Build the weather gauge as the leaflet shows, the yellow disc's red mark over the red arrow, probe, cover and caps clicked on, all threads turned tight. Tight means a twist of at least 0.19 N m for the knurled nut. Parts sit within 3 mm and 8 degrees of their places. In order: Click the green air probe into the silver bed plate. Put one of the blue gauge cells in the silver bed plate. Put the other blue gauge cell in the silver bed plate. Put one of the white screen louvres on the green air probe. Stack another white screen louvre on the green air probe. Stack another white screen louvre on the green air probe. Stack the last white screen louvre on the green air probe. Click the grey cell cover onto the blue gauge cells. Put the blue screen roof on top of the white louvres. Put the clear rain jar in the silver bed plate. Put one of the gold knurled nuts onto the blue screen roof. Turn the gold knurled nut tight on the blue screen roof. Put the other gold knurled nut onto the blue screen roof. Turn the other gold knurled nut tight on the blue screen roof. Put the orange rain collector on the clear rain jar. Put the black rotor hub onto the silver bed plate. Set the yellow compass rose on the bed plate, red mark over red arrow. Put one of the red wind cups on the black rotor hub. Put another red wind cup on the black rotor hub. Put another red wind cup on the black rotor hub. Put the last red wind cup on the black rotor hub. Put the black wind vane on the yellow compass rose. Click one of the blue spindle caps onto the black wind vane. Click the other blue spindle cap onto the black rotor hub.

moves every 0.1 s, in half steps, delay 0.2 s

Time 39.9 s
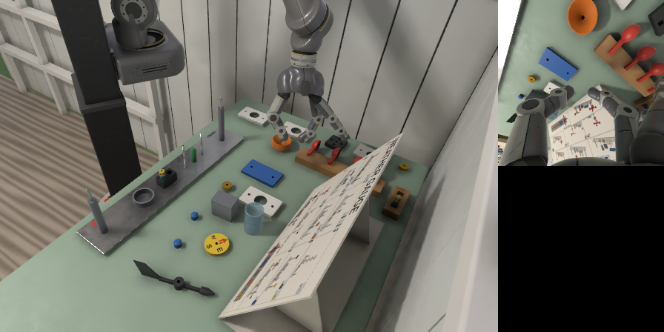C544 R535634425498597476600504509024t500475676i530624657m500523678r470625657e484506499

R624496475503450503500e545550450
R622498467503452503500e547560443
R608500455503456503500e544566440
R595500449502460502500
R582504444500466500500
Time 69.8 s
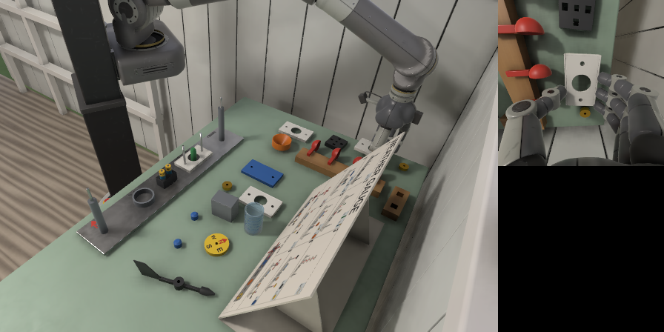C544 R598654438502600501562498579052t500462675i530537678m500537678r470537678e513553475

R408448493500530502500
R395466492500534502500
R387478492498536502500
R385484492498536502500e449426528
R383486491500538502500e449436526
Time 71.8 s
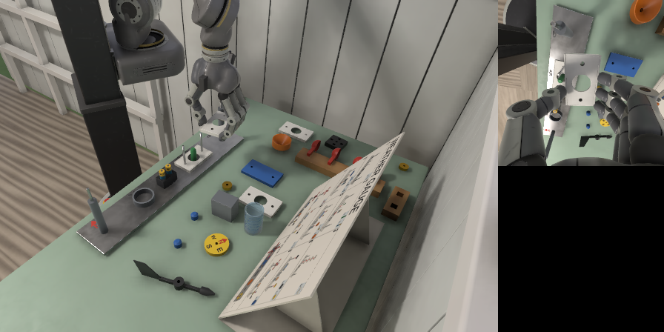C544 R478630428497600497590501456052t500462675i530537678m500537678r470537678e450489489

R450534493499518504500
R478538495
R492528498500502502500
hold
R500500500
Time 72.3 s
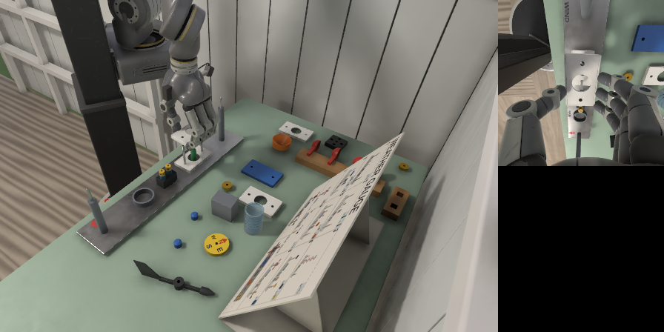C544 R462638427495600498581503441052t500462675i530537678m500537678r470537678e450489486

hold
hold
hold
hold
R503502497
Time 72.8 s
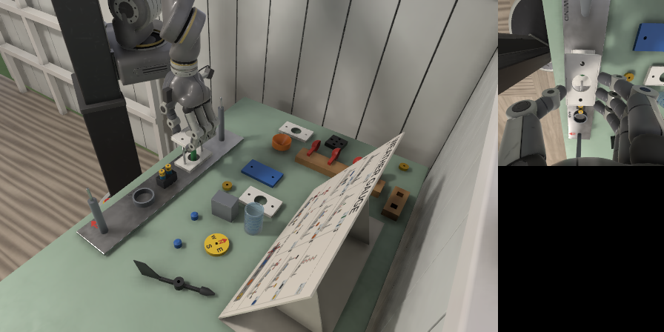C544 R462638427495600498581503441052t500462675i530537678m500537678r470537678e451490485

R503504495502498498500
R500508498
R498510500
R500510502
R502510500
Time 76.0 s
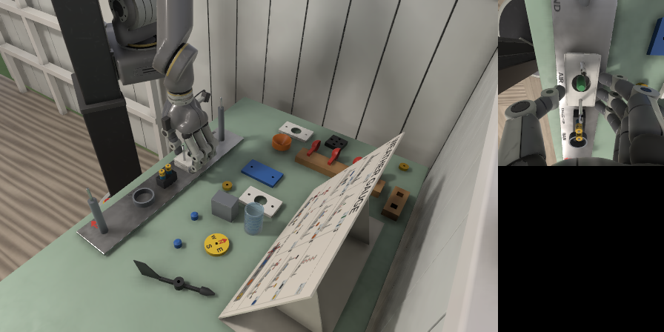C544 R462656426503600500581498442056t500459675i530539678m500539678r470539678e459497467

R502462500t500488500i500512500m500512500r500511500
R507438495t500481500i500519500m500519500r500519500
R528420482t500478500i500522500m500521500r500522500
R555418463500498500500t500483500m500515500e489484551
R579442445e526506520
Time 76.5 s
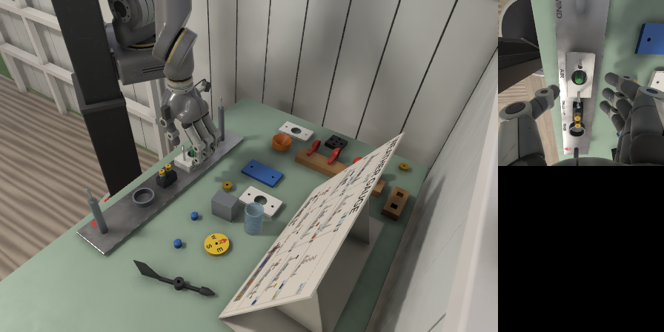C544 R463646425503600500581497441085t500445676i530554678m500554678r470554679e455493474

R598474433500498502500e562526489
R605500428500496502500
R605514428500496502500
R603524430
R600530433498498498500
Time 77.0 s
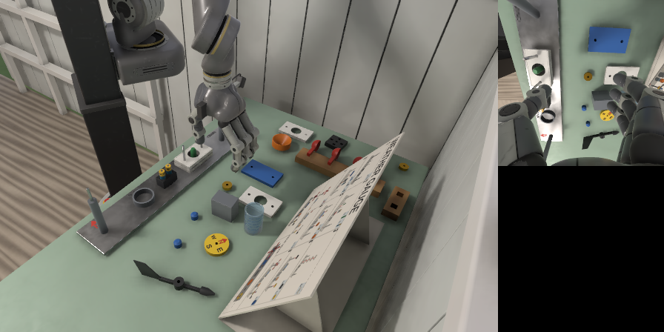C544 R488636409502600500583499444109t500433676i530565678m500565678r470565678e464496478

R584542442498498498500
R565550455498498498500
R538552473497498497500
R515544489
R502524498
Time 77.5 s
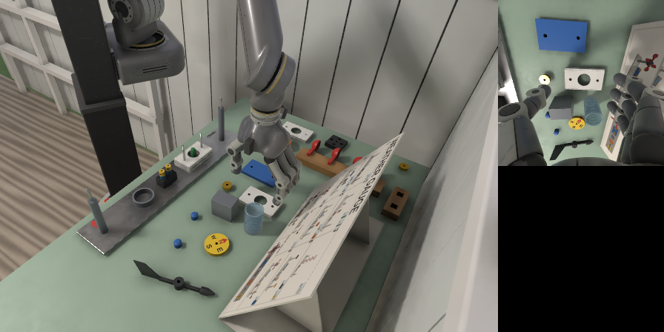C544 R511647394501600500584499445109t500432676i530565678m500565678r470566678e484513466

R500508500
hold
hold
R498510500
R498522500
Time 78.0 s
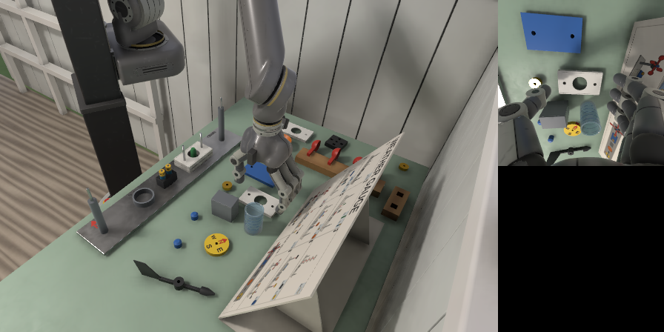C544 R511652393502600499584498445109t500432676i530565678m500565678r470566678e486517463

R498530500
R500532500
R500528500
R500522500t500506500i500496500m500496500r500497500
R500514500i500495500m500495500r500496500
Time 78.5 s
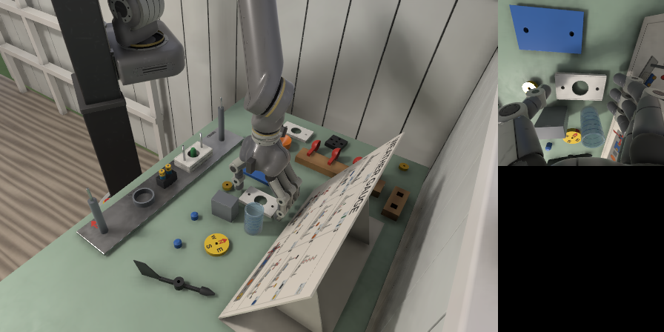C544 R511659393502600499584498445109t500432676i530565678m500565678r470566678e488520461

R500508500i500495500m500495500r500496500
Ri500496500m500497500r500496500
Rt500504501i500497500m500497500
Rt500514500i500492500m500492500r500493500
Rt500519500i500490500m500489500r500490500
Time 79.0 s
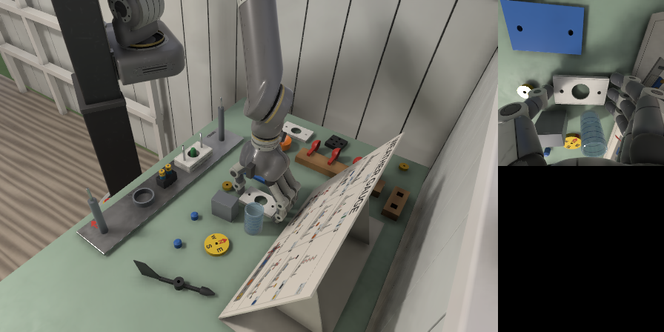C544 R511662393502600499584498445099t500437676i530560678m500560678r470561678e489522460

Rt500528498i500485500m500484500r500486500
hold
R500502500t500529496i500483499m500482499r500485499
hold
Rt500527497i500484499m500483499r500487499
Rt500525497i500485499m500484499
R500498500t500523498i500487500m500486500r500489500
R500494500t500522499r500490500
R500488500t500521499i500488500m500487500
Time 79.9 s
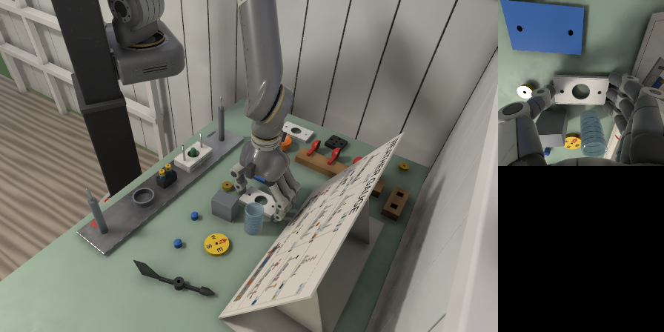C544 R511662393502600499584498445093t500441676i530557678m500557678r470557678e489522460

R500482500
R495468503500496500500
R488450510500490500500
R470438524500472500500
R443436547498446500500
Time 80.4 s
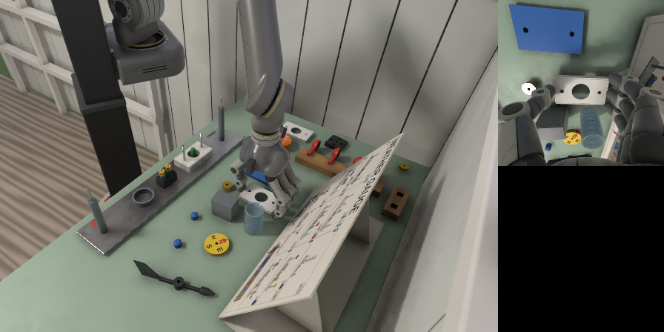C544 R511658393502600499584498446093t500441676i530557678m500557678r470557678e487519461

R424444559496430499500
R414454566498422500500
R414460566498420500500
R416462566498420500500
R414464568498422500500
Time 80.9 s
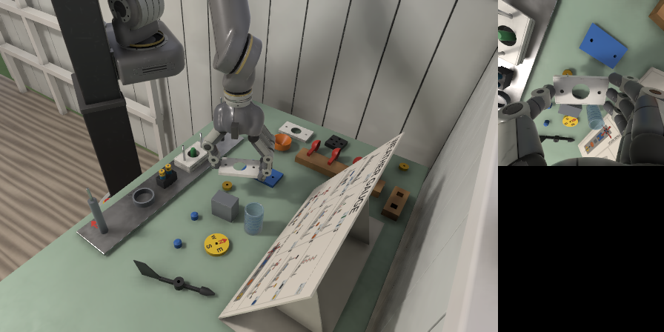C544 R495642406504600497600495496093t500441676i530557678m500557678r470557678e466500469

R414468566500422498500
R422478561500426498500
R430496552500434498500
R449516538502452500500
R475534519502476502500
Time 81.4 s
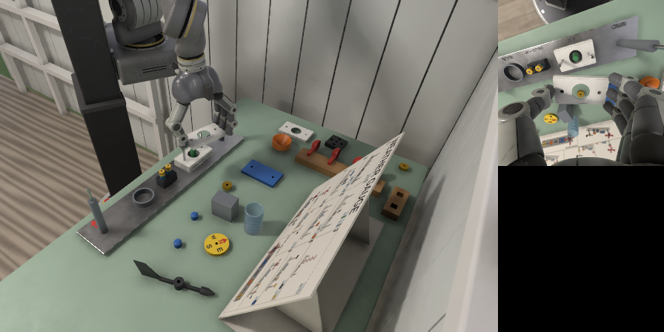C544 R472633424509600499575494566093t500441676i530557678m500557678r470557678e438487481

R492534507
R498516502
hold
hold
hold
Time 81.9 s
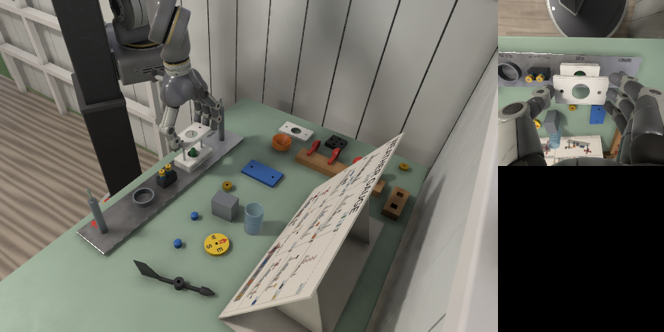C544 R464639429509600502558494581093t500441676i530557678m500557678r470557678e438487479

hold
hold
R500502500502500500500
R502504500502500502500
R502508500
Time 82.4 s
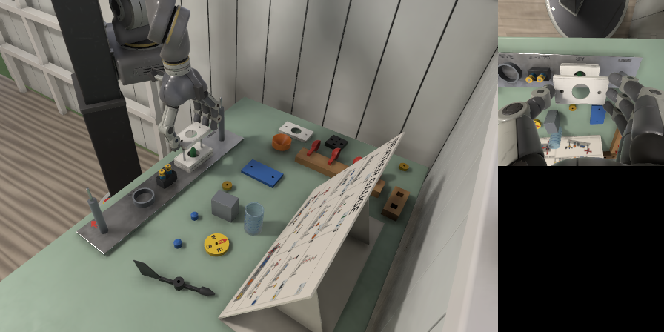C544 R464638429509600502558494581093t500441676i530557678m500557678r470557678e438487479

R500510500
R500510500
R500510500
R498510500
R498510500
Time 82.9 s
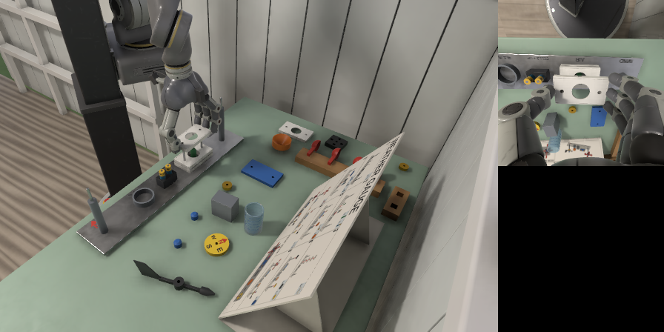C544 R464641429507600503558494581093t500441676i530557678m500557678r470557678e440488477

R500512500
R500512500
hold
hold
hold
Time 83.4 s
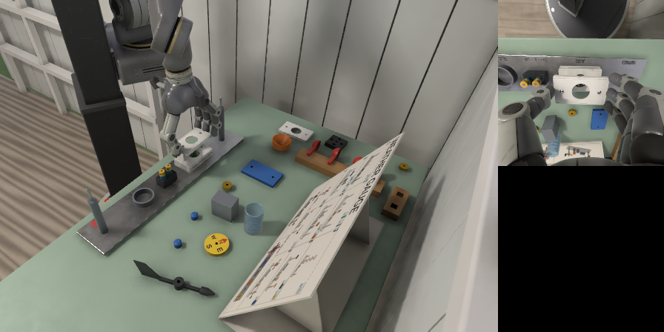C544 R464644429507600502558494581093t500441676i530557678m500557678r470557678e442489474

R502514500499500504500
R502526500498500510500
R504532501498500510500
R502530500499500506500
R500522500499500504500e529514488
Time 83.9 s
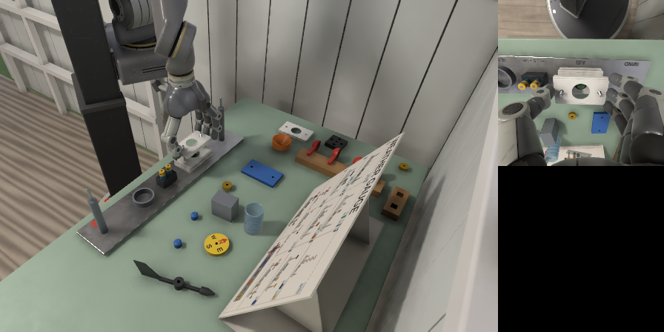C544 R464647430504600502559496581093t500441676i530557678m500557678r470557678e446491472

R500514502
R502508502
hold
hold
Rt500511500i500494500m500493500r500495500
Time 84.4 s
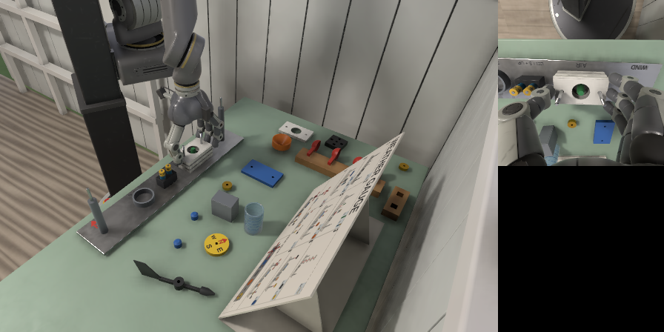C544 R465652430500600501559499581093t500441676i530557678m500557678r470557678e452494469

R500500500t500501500i500500501m500500501r500500501
Rt500499500i500502500m500502500r500502500
Rt500498500i500503500m500503500r500503500
R500498500t500496500i500503500m500503500r500504500
R500490502t500499500i500501500m500501500r500501500
R500466502t500494500i500506500m500505500r500505500
R500440500
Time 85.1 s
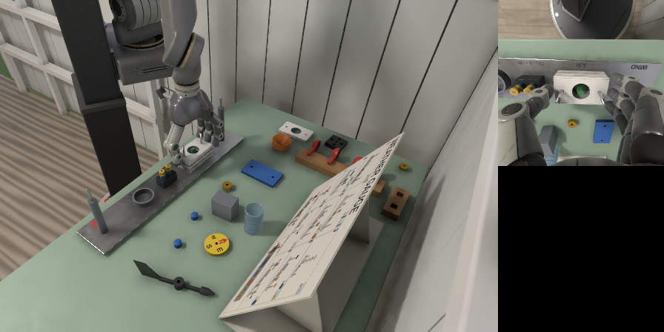C544 R465652430501600501559499581100t500437676i530560678m500561678r470561679e452494469

R504414501500498500500
R509398504500494500500
R524394511500486500500
R542402521502474502500
R569428533502458502500
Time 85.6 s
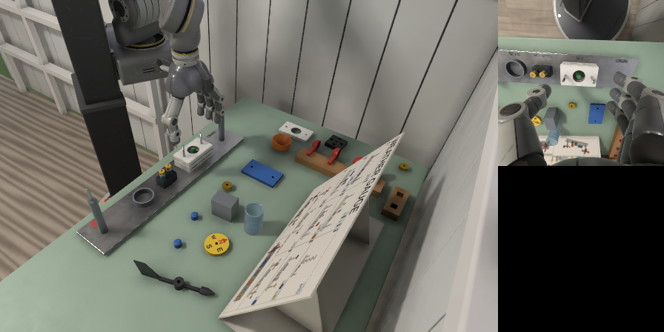C544 R466630431502600501556499583109t500433676i530565678m500565678r470565678e437486484

R591458542502446502500
R602492548502440500500r500501500
R603516553502438500500
R601532552502440500500
R600540550500440498500
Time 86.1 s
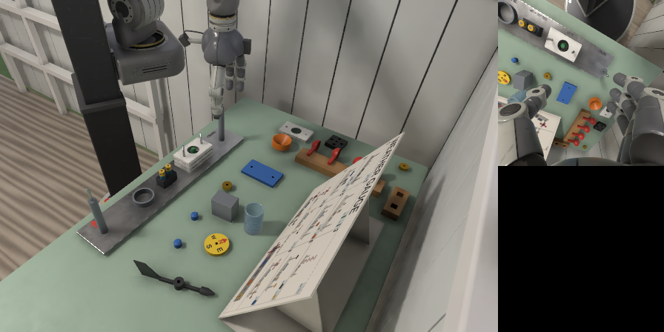C544 R488618442500600501512499599109t500433676i530565678m500565678r470565678e430485492

R598544549500440498500
R598546549502442498500
R598546549503442497500
R598548549501442496500
R596550549500442498500e578538482
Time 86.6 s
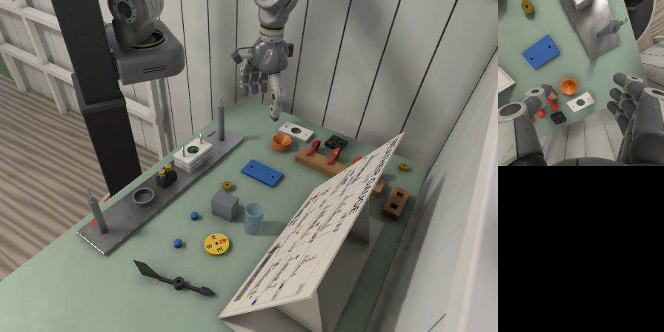C544 R516629456498600502456498590109t500433676i530565678m500565678r470565679e453490488

R588554545500446498500e571542464
R573558534501458496500e561542456
R552560523501470496500e552542456
R530554514500482498500e537536461
R511544506e523526468
